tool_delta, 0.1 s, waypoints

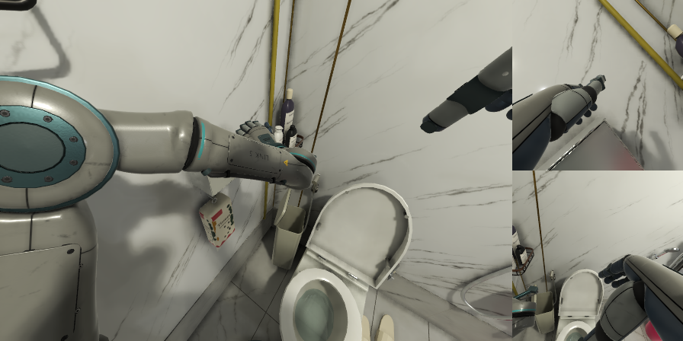R 185 47 149, -20 92 34, 86 0 51, 93, tips 15 -10 122, 21 103 119, 4 105 123, -13 105 119, -28 101 98. L -7 289 472, -35 70 62, 34 71 -61, 0, tips 64 -95 79, 23 -89 110, 5 -92 116, -13 -86 111, -33 -77 96. Camera 1459, 0 64 77, 100 0 0

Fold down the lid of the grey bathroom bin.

R500501500500500500500 L529520486502509508500i500500500m500500500r500500500l500499499
